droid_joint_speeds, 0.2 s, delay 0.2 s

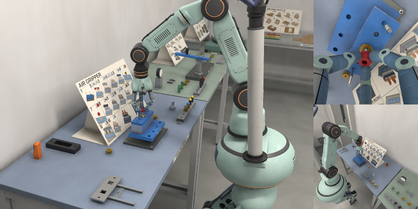R joints -12 12 111 -4 51 15, 403 76 143, -4 -4 -100, 100 -1 -4, 16, tips 0 -16 145, 13 7 146, -15 8 146. Torso joints 272. Base. Camera -96 1337 768, 30 -86 -41, -94 -34 3

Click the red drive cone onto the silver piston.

[-0.09, 0.07, -0.04, -0.19, 0.09, 0.21, 0.99, 0.000, 0.000, 0.000, -0.001, 0.005, 0.001, 0.000, 0.000, 0.000, 0.000, 0.000, 0.000, 0.00]
